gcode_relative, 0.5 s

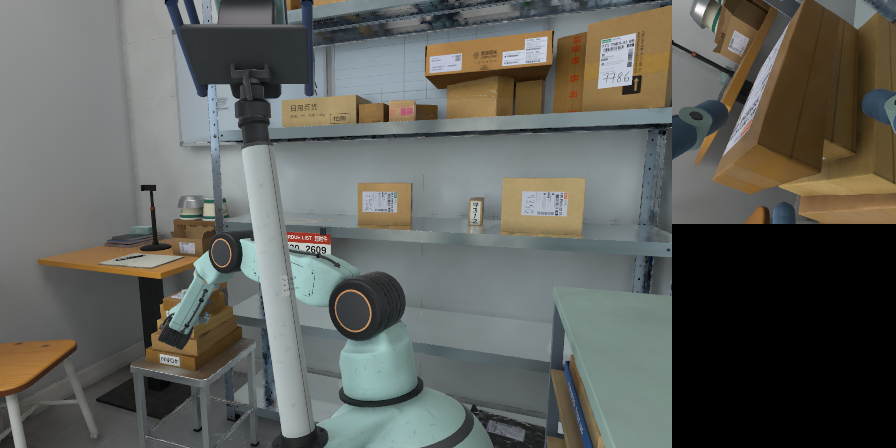R 765 147 684, 92 -38 -6, -6 1 -100, 101, tips 0 -49 146, 55 32 147, -55 32 147. Base. Camera -628 494 1169, 81 -56 -15, -57 -82 -2

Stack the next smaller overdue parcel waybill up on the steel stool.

G91 G1 X0.0 Y-9.5 Z15.7 A3.2 B8.9 C14.5 S101.1
